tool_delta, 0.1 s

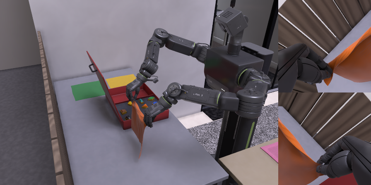R -48 685 1091, -11 99 -7, -85 -14 -51, 0, tips 13 32 105, 19 43 106, 3 40 105, -11 38 102, -23 39 92. L 36 685 886, -13 99 -3, 96 14 23, 0, tips 11 -38 104, 18 -41 105, 4 -43 107, -11 -38 103, -23 -40 92. Base. Camera 951, -1 51 86, 100 2 0

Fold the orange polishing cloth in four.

R499502498499500501500t500512496i498492497m500497499r500500500l500500500 L499498498500500499501t503490497i499505498m500506497r500500500l500500500 B500500500
